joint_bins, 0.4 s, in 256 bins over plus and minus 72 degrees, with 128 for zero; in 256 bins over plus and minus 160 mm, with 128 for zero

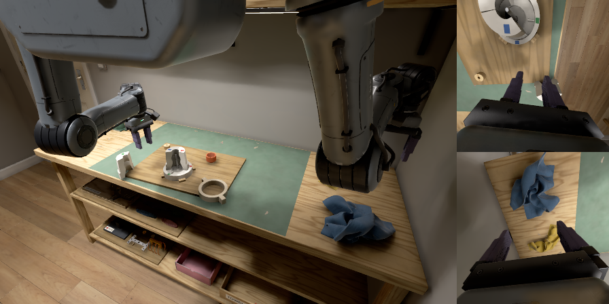R joints 6 15 14 98 36 -112 -50, 424 -457 260, 0 0 -100, 0 100 0, 94. L joints -14 -2 15 108 33 -94 32, 316 375 157, 1 0 -100, -99 17 -1, 40. Torso joints 743. Base. Camera -284 -289 598, 78 37 -51, 42 -91 0

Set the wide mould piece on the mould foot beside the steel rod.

128 128 128 128 128 128 128 255 129 120 149 128 100 130 76 110 128 128 128 128
